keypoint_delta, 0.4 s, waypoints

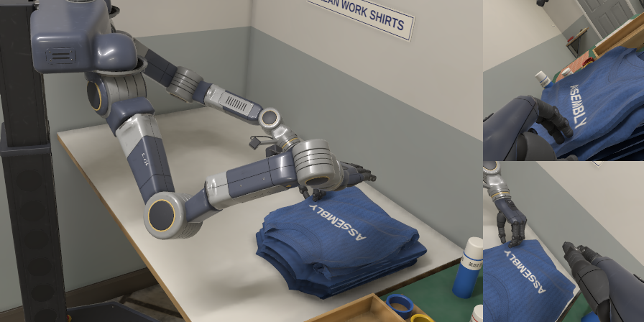R 237 645 1034, 14 97 22, 54 -26 80, 30, tips 55 104 74, 27 144 97, 4 154 102, -18 145 97, -39 123 85. L 243 806 1325, 28 91 -31, -60 42 68, 21, tips 15 -29 125, 24 -65 125, 6 -65 126, -10 -40 66, -22 -40 59. Base. Camera 1692, 3 47 88, 100 -7 0

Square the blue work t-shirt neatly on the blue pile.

R500500500502499503498501496t499500500i500500500m500499500r500499501l499500500 L502497497494502508490510512t500500500i500500500m500500499r500500499l501500501
